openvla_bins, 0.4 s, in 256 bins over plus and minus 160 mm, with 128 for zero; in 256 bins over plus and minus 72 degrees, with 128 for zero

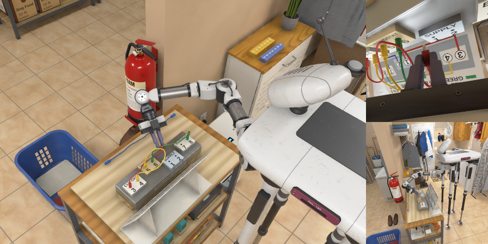R -99 103 1540, 34 94 1, 88 -32 35, 12. Base. Camera 2175, 6 -66 -75

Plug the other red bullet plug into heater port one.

134 152 123 111 127 110 0 128 128 128
